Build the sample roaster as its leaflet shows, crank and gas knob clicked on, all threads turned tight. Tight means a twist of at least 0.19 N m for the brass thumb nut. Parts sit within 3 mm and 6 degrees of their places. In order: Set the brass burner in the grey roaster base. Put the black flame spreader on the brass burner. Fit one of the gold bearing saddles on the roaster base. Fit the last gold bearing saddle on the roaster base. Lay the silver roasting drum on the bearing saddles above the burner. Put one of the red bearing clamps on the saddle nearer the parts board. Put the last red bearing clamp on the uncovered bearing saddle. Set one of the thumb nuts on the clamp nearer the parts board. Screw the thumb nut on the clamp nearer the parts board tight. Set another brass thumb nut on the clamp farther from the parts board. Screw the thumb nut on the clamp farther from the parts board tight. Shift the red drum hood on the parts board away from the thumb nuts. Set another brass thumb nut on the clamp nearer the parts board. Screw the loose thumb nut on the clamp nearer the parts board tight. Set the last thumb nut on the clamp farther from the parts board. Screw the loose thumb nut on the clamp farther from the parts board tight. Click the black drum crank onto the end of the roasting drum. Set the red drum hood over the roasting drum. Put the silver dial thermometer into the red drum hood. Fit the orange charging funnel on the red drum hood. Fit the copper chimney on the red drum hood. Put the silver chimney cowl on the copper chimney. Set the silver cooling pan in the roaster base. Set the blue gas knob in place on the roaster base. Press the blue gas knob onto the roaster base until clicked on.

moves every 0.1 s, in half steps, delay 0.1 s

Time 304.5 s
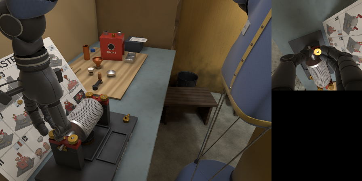C533 R451585332500600500422500563020t500478677i515521678m485521678e504459423

hold
Rt500506500i500495500m500495500
hold
Rt500506500i500495500m500495500
Rt500504498i500497499m500498499
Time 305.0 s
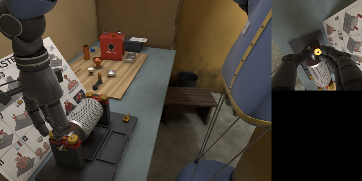C533 R451585332500600500422500563014t500482678i515518679m485518678e504459423

Rt500517492i500488495m500488495
Rt500528485i500479490m500479490
R500498500500516500500t500530483i500477489m500476489
R502500500500560500500t500519490i500482492m500482492
R502500498500596500500t500519489m500481492
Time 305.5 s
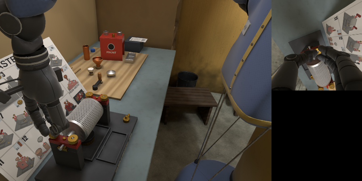C533 R451585332500600500425500566000t500492673i515513676m485514676e504459423

R502500498500606500500t500520488i500481491m500481491
R502500500500606502500t500521488m500480491
R502500500500606502500
R502500500500606500500t500522487i500480490
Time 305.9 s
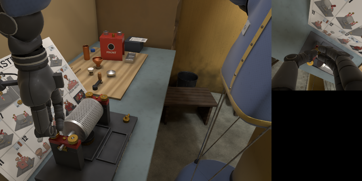C533 R450585332499600500499500600000t500492673i515513677m485514676e498470428

R502500500500606500500
R504500499500604500500
R504500499500602500500
R504500499500600500500
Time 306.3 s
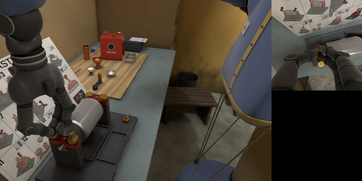C533 R450585332500600500570500572000t500492673i515513677m485514676e494479430

R506500499500602500500
R506500499500602502500
R506500499500600500500
R506500497500598500500e494526501
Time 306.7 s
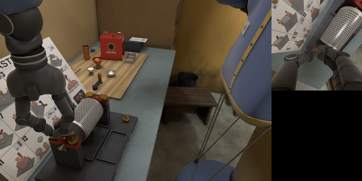C533 R450585333499600500599501514000t500491673i515512676m485513676e493485432

R506502497500598500500e496518501
R506500497500598500500e498510498
R506500497500598500500e500506498
R506500497500598500500e500506498
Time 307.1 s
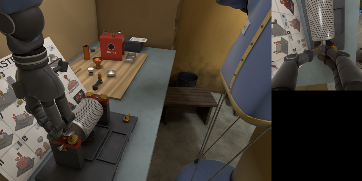C533 R450585333499600500583501444000t500491673i515512676m485513676e492488433

R506500497498596500500e498508500
R506500497498596500500e498506500
R506500497498598498500e498508498
R505500495500598498500e499508496
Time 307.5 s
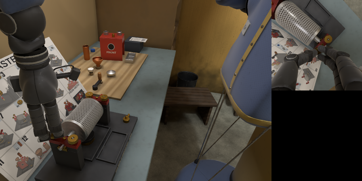C533 R450585334499600500526500403000t500491673i515512676m485513676e491488433

R507500495500598500500e499506496
R507502495498598500500e498506500
R505502495498596500500e498508502
R505502495498596500500e499504496
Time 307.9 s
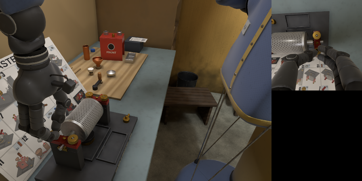C533 R451585334500600500447500415000t500491673i515512676m485513676e491488433

R505502495500598500500e499506496
R505500495500598500500e500506498
R505500495498578500500
R505500495498542500500e498508500
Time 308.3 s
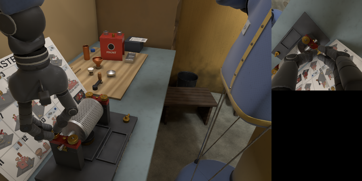C533 R451585333500600500405500470000t500491673i515512676m485513677e491488433

hold
hold
R504494497t500522487e502494498
R504488497500492500500t500515491i500486493m500486493e507474495
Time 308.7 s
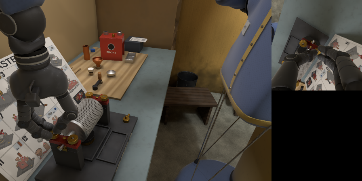C533 R451585333500600500402500481000t500491673i515512676m485513677e492488433

R504484497500460500500t500500499i500498498m500497498e513456492
R504482497500428500500t500488503i500507501m500506501e515454492
R504484499500410500500t500486504i500510502m500508502e513462494
R502494502500402500500m500508502e511468494
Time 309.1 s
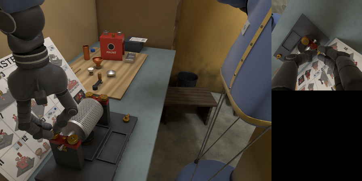C533 R451583333500600500416500446007t500485674i515515676m485515677e495478431

R498498502500400498500t500495501i500504501m500504501
R498500502500400498500t500499500m500501500
R498498502500398500500e517464489
R500496502500398500500
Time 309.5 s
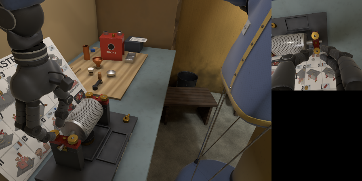C533 R451583333500600500466500406021t500478677i515521678m485521678e497473430

R502494500500398500500
R500496500500404500500
R498498500500412500500
R500498500500410498500
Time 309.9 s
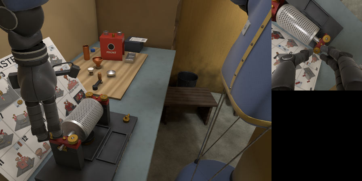C533 R450583333499600500540500408021t500478677i515521678m485521678e501464427

R502498500500402498500
R502496500500402500500
R502496498500408500500
R502496498500414500500e503498495
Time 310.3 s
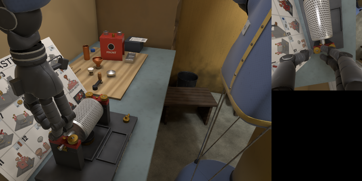C533 R450583333500600500593500464021t500478677i515521678m485521678e506456422

R500498498498416500500e496506503
R500500500500416500500e494508503
R502496500500414500500e498504498
R504496499500414500500e496506501
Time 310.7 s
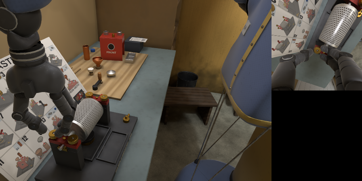C533 R450583332500600500598500519021t500478677i515521678m485521678e506456422

R504496499500416500500e494510503
R504498499500416500500e496508499
R504498499500416500500e497506496
R504498499500416500500e498506498
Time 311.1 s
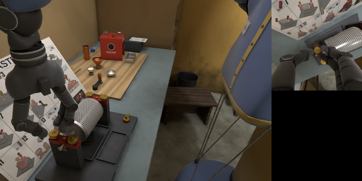C533 R450583332500600500561500579021t500478677i515521678m485521678e506457422

R504498499500416500500e499504496
R504498499500416500500e496506499
R504496499500414500500e498502498
R502496502500414500500e498504498
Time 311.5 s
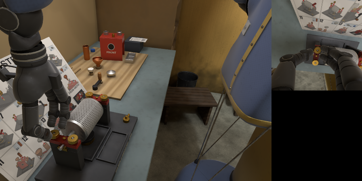C533 R451583332500600500510500599021t500478677i515521678m485521678e506457422

R504498501500416500500e498506498
R504502501500416500500e498506498
R504506501500416500500e494510499
R504508501500426500500e494512499
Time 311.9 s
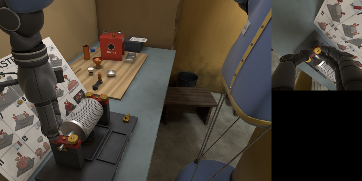C533 R451583332499600500448500586021t500478677i515521678m485521678e506456422

R502508502500458500500e493512497
R502506502500486500500
R502502500
hold
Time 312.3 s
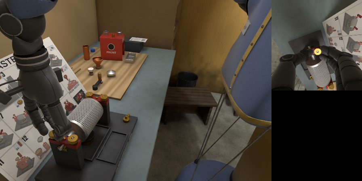C533 R451585332499600500422500563021t500478677i515521678m485521678e505458423

hold
Rt500502500i500499500m500498500
Rt500505500i500496500m500495500
hold
Rt500505500i500496500m500499500
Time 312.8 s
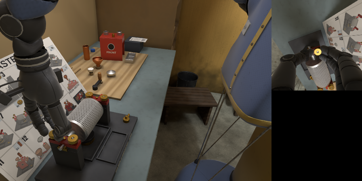C533 R451586332499600499422500563017t500480677i515520678m485519678e505458423

Rt500502499i500499500m500498499
Rt500514494i500490496m500488495
Rt500523489i500483493m500480492
Rt500521490m500482493
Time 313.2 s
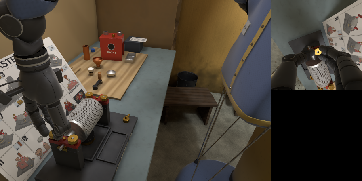C533 R451585332500600499422500563008t500484675i515514677m485516677e505458423

R502500500500502500500t500513494i500490496m500487495
R502502500500534500500t500510495i500490496
R502500498500578500500t500511495i500489496m500487495
R502500498500602500500
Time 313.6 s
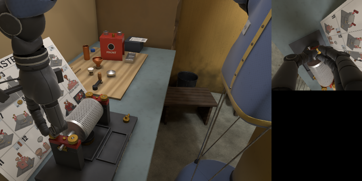C533 R451585332499600499435500576000t500491673i515512676m485513677e504459423

R502500498500606500500t500512494i500488495m500486494
R502502498500606500500t500513494
R502502498500606500500t500514493i500487494m500485494
R504502497500606502500
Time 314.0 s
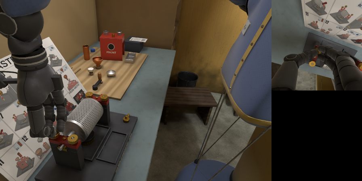C533 R450585332500600499508501600000t500491673i515512677m485513677e499468427

R504502497500604502500t500515492i500486494m500484493
R504502497500602500500
R504502497500602500500t500517491i500485493m500483492
R504502497500602500500
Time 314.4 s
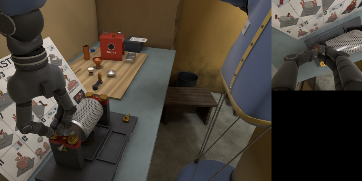C533 R450585333499600500575501566000t500491673i515512677m485513677e495477430

R504502497498602500500t500518490i500484492m500482492
R504502497498600500500
R506502497500600500500t500519489i500483492m500481491e492532501
R506502497500598500500
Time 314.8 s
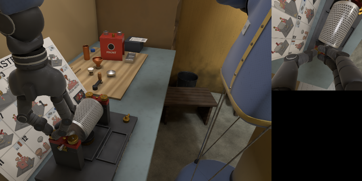C533 R450585333499600500599501488000t500491673i515512676m485513677e492486432

R506502497500598500500t500521488i500482491m500480490e494524503
R504502497498598500500e496514501
R504502497498596500500t500522487m500479490e498508500
R506502497498596500500e498508500
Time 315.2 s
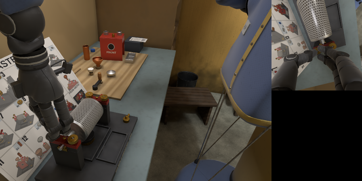C533 R450585333499600500573501431000t500490673i515511676m485512677e491488432

R506502497498598498500e498506500
R506502497498598498500e498506498
R506502497500598500500e500506498
R506502497500598500500e500506498
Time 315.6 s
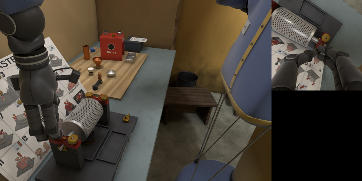C533 R450585333499600500509500400000t500490673i515511676m485512677e491488433

R506502497498596500500e498508500
R506502497498596500500e498506502
R506502497498598500500e498508500
R505502495498598500500e498508498
